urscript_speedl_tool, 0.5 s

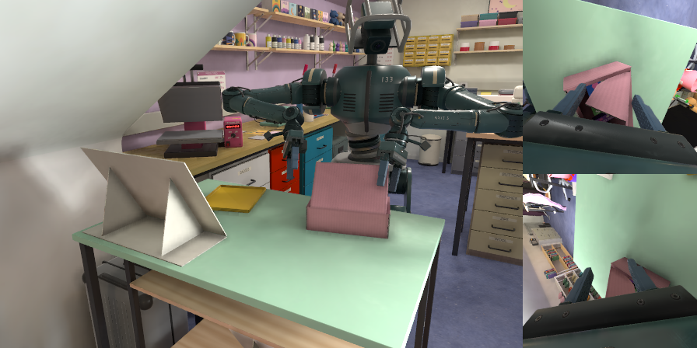R 90 319 1119, -8 72 -69, -14 68 72, 62. L 368 349 1046, -25 90 -35, -62 -43 -66, 83. Base. Camera 484, -1 28 96, 100 2 0

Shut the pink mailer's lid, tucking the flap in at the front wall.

speedl(in_tool([0.203, 0.114, -0.050, 0.00, 0.14, 0.27]), a=5) # right
rq_move(162) # right
speedl(in_tool([-0.009, -0.023, -0.014, 0.55, -0.08, -0.15]), a=5) # left
rq_move(29) # left
set_base([0.000, 0.000, 0.000])
